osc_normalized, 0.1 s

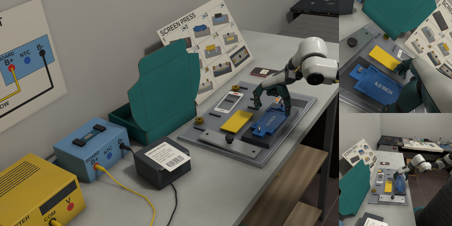R 373 -340 79, 1 1 -100, 94 -34 1, 81, tips 15 -1 124, 24 94 125, 6 95 125, -10 40 66, -21 39 59. Base. Camera 280 760 771, 31 -79 -53, -95 -29 -12

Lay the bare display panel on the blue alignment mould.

[0.000, 0.000, 0.000, 0.000, 0.000, 0.000, -0.53, 0.000, -0.022, -0.003, -0.019, 0.023, -0.003, -0.003, -0.117, -0.079, 0.000, 0.000, 0.000, 0.000, 0.000, 0.000, 0.000, 0.000, 0.000]
